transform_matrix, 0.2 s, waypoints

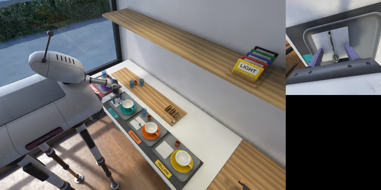R 533 219 34, 0 0 -100, 100 1 0, 68. Base. Camera 87 -672 1123, 46 52 -72, 76 -65 1
matrix: -0.007 1.000 0.001 0.533 1.000 0.007 -0.001 0.219 -0.001 0.001 -1.000 0.034; gripper: 0.068
base: 0.000 0.000 0.000

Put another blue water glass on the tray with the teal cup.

matrix: -0.006 1.000 0.000 0.544 1.000 0.006 0.000 0.222 0.000 0.000 -1.000 0.055
